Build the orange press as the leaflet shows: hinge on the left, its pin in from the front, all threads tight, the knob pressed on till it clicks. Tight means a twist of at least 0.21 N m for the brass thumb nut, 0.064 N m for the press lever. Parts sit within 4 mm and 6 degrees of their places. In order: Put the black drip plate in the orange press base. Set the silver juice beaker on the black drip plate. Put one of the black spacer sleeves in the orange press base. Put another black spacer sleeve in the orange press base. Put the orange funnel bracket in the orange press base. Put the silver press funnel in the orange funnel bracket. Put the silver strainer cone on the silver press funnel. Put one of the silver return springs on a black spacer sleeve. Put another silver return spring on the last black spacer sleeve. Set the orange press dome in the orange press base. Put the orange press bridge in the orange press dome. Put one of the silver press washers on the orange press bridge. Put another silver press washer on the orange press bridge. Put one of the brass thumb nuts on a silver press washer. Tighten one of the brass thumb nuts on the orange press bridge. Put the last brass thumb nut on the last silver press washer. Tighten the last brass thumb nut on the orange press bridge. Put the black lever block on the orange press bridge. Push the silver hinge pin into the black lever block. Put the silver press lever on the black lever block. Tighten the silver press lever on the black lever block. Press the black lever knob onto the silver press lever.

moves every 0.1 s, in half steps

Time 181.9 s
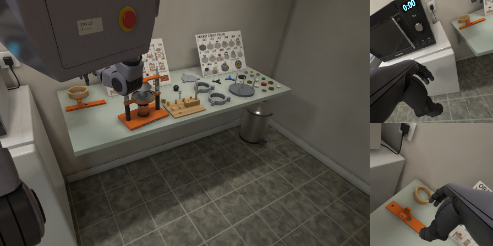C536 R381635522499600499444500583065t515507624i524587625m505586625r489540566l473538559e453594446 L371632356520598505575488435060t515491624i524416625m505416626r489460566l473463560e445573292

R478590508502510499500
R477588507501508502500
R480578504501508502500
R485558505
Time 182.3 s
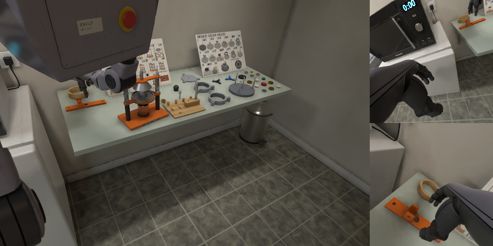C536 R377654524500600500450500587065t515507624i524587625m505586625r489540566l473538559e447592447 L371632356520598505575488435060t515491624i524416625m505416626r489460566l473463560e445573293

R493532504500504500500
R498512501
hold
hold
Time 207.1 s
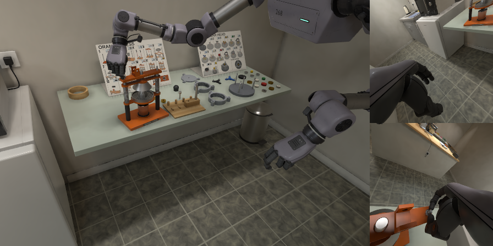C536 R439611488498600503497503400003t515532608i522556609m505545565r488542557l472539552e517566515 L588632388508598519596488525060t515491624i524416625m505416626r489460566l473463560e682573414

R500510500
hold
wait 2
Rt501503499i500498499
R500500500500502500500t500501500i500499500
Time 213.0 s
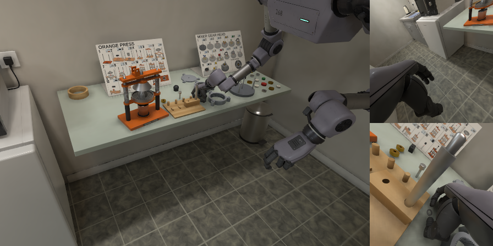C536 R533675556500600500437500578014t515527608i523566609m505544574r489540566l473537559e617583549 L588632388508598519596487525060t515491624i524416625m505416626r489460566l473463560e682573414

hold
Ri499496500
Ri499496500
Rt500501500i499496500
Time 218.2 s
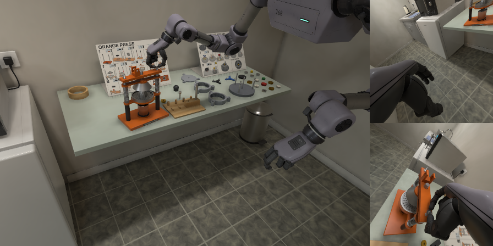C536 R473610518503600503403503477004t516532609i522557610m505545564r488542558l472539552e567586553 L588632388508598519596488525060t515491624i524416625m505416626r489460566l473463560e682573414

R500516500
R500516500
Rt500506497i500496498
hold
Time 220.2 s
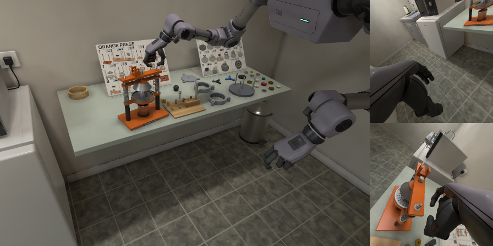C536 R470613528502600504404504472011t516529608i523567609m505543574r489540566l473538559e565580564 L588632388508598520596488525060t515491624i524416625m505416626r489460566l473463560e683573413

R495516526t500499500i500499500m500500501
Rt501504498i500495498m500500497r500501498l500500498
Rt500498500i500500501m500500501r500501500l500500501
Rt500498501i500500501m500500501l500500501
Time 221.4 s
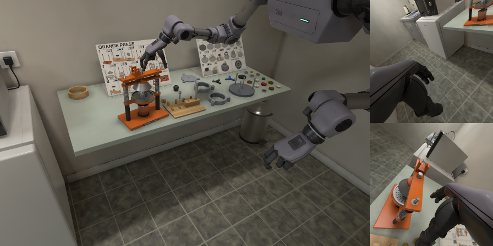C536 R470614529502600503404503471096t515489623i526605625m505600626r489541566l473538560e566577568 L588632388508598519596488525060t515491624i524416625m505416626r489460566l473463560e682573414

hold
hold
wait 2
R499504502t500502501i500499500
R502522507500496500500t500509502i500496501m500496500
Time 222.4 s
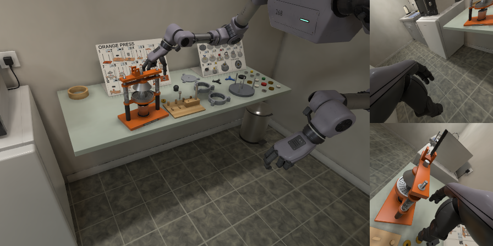C536 R471624532502600503406502467079t515502625i525593628m505598626r489541566l473538560e570577568 L588632388508598519596488525060t515491624i524416625m505416626r489460566l473463560e682573414

R515574523498488501500t500509500i500497499m500489500
R516576525498490501500t500505500i499494499m500489500
R516576525498490501500i499491500m500495500
R516576525499490502500t500502500i499490500m500495500
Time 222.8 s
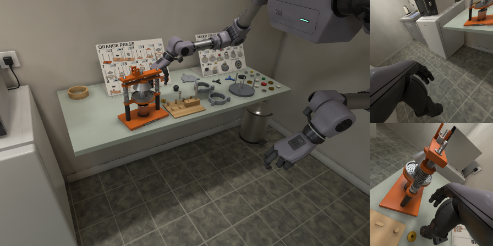C536 R475642538501600501409501458059t515511625i524586626m505583626r489541566l473538560e574579567 L588632388508598519596487525060t515491624i524416625m505416626r489460566l473463560e682573414

R516574525499490502500t500502500i500496500m500496500
R517572523498490501500t500503500i500496500
R517566523498492501500t500501500i500499500
R514554518499494502500t500508499i500495499m500496499r500500499l500500498
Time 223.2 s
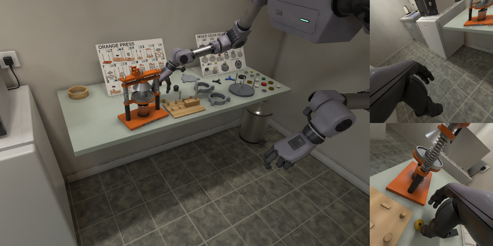C536 R479658543500600500413500451052t515513625i523580626m505580626r489541566l473538560e574581564 L588632388508598519596488525060t515491624i524416625m505416626r489460566l473463560e682573414

R509542513500494500500t500501500i500499500m500500499r500499500l500500499
R504522507m500501500l500501500
R501506502t500497500i500502500l500500501
hold
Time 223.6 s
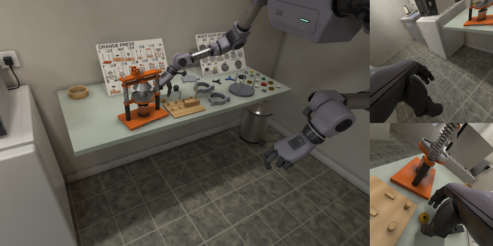C536 R480663544500600500414500449050t515515625i523579626m505580625r489540566l473538559e574582563 L588632388508598519596488525060t515491624i524416625m505416626r489460566l473463560e682573414

hold
R500512500t500502500i500498500m500498500
R500524500t500506500i500495500m500495500
R501528498m500495500
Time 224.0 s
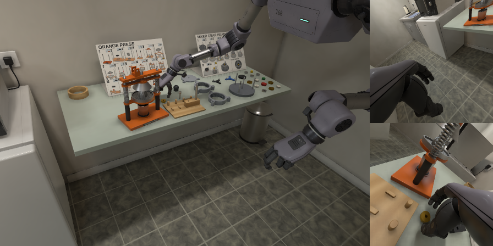C536 R480666545500600500414500449047t515516624i523578625m505578625r489540566l473538560e573583561 L588632388508598519596487525060t515491624i524416625m505416626r489460566l473463560e682573414

R501522498t500505500i500495500m500495500
R500518500t500504500i500495500m500495500
R500514500t500504500i500495500m500495500
Rt500504500i500496500m500495500
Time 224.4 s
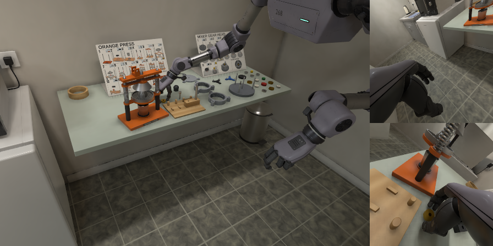C536 R480670544500600500414500449035t515522624i523571625m505572625r489540566l473538560e572585558 L588632388508598519596488525060t515491624i524416625m505416626r489460566l473463560e682573414

Rt500504500i500496500m500495500
Rt500504500i500496500m500495500
Rt500505500i500496500m500495500
Rt500505500i500495500m500495500
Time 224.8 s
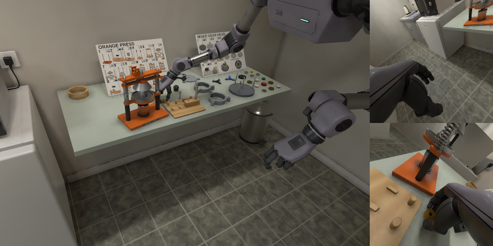C536 R480670544500600500414500449025t515526625i522567625m505566625r489540566l473538560e572585558 L588632388508598519596488525060t515491624i524416625m505416626r489460566l473463560e682573414

Rt500502500i500495500m500495500
Rt500499500i500495500m500500499
Rt500507498i500498499m500497498
Rt501516496i500496499m500495498r500501498l500500498
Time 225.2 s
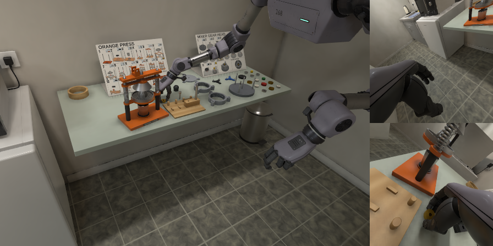C536 R480670544500600500414500449023t515526625i522563626m505564625r489540566l473538560e572585558 L588632388508598519596488525060t515491624i524416625m505416626r489460566l473463560e682573414

Rt502521494i500494498m500492497r500500497
Rt501516496i500494498m500493498l500500497
Ri499493498m500491497r500500497
R498496499r500500497l500500498
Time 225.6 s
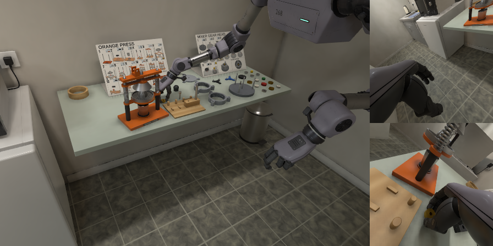C536 R480670544500600500414500449021t515529624i522564625m505564625r489540563l473538557e572585558 L588632388508598519596488525060t515491624i524416625m505416626r489460566l473463560e682573414

R498482499500498500500t501515496l500500498
R492462498500494500500r500500497l500500498
R478442490500484500500t501516496i499493498l500500498
R463426482501472498500t501517495r500501497l500501498
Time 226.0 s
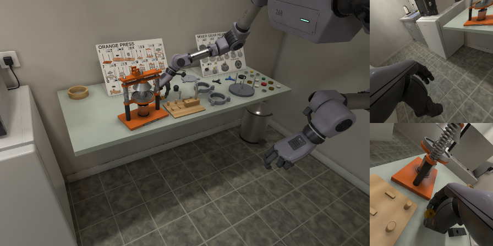C536 R478663543500600500417500444021t515529624i522564625m505564626r489540559l473538554e571582562 L588632388508598519596487525060t515491624i524416625m505416626r489460566l473463560e682573413

R449420474499468498500i499492497m500490496l500501498
R438418469499468498500t502520494i499491497m500489496r500501498l500501498
R433416465499466498500r500501499l500501498
R433418463498468499500r500501499
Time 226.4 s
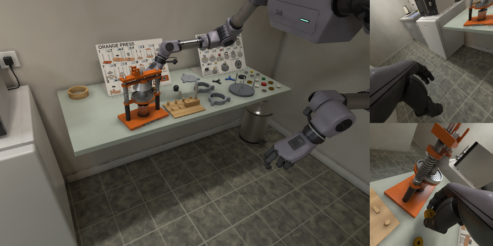C536 R466645537501600500433501426020t515529624i522563625m505564626r488541557l473539552e558578563 L588632388508598519596488525060t515491624i524416625m505416626r489460566l473463560e682573414

R435420464500470500500r500502499l500501499
R438422462500470500500
R437422456499468502500
R439422450499468502500
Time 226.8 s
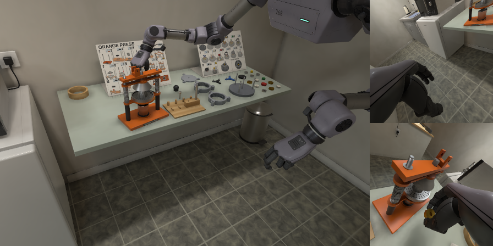C536 R452628529500600500452500412020t515529624i522563625m505564626r488543556l472540551e541575554 L588632388508598519596488525060t515491624i524416625m505416626r489460566l473463560e682573414

R447424444500468500500
R452424441498468499500
R458422435498466499500
R465424428501466498500
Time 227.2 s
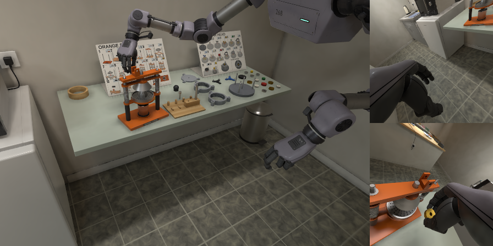C536 R442612516500600499475499403020t515529624i522563625m505564626r488543556l472540551e524569540 L588632388508598519596488525060t515491624i524416625m505416626r489460566l473463560e682573414

R477434423501466498500
R485442419500464500500
R497462420500462500500
R508486425502466501500
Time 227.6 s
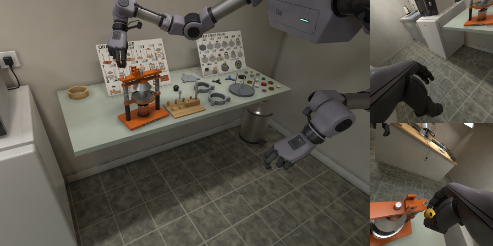C536 R438600499501600499502499400020t515529624i522563625m505564626r488543556l472540551e514561524 L588632388508598519596488525060t515491624i524416625m505416626r489460566l473463560e682573414

R513508437502472501500
R512518456500480500500
R508512479500490500500
hold
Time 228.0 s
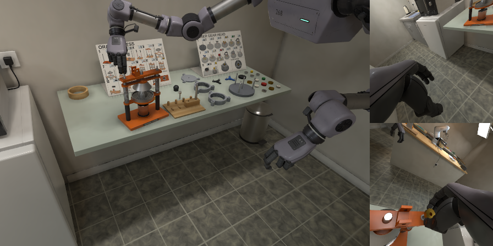C536 R441602489500600500517500402020t515529624i522563625m505564626r488543556l472540551e512560515 L588632388508598519596487525060t515491624i524416625m505416626r489460566l473463560e682573414

hold
hold
R500502500499500504500
R502504501498500506500
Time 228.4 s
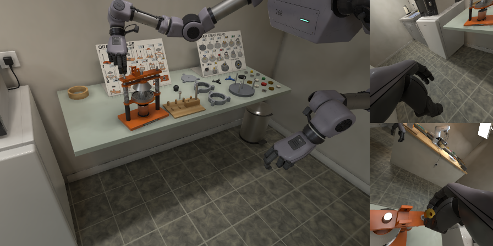C536 R441602489499600500518500402020t515529624i522563625m505564626r488543556l472540551e513561516 L588632388508598519596488525060t515491624i524416625m505416626r489460566l473463560e682573414

R504504501496500507500
R502504501496500507500
R500508500
R500512500
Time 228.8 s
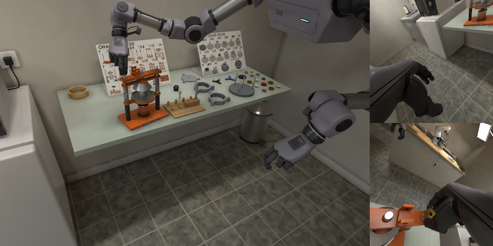C536 R441604489495600498518499402020t515529624i522563625m505564626r488543556l472540551e515564517 L588632388508598519596487525060t515491624i524416625m505416626r489460566l473463560e682573414

R500512500
R500512500
R500512500
R500512500
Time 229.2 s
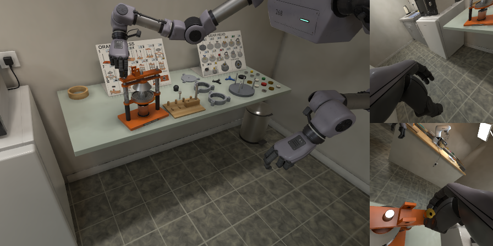C536 R441606489495600498518499402020t515529624i522563625m505564626r488543556l472540551e515564517 L588632388508598519596488525060t515491624i524416625m505416626r489460566l473463560e682573414

hold
hold
R499502502
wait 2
R499502502500502500500
R500502500500510500500t502518494m500489495l500501500
R500502500502544501500
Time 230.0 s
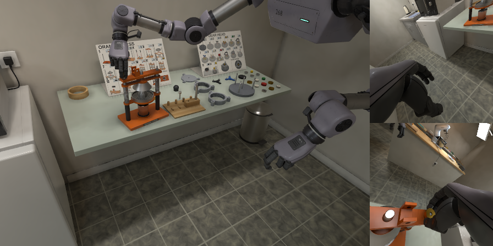C536 R441607489495600498515498401020t515529624i522564625m505564626r488543556l472540551e516565518 L588632388508598519596488525060t515491624i524416625m505416626r489460566l473463560e682573414

R498502499502578501500
R501502498500596500500t501517495i499492498m500490496
R501502498498600501500
R499502498499602502500
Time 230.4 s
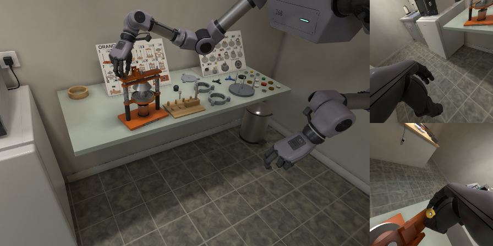C536 R441607489495600502453499412020t516529624i522564625m505564625r488543556l472541551e529578521 L588632388508598519596487525060t515491624i524416625m505416626r489460566l473463560e682573414

R499502498499602502500
R498502499500602500500
R498502499500600500500
R498502499502602501500
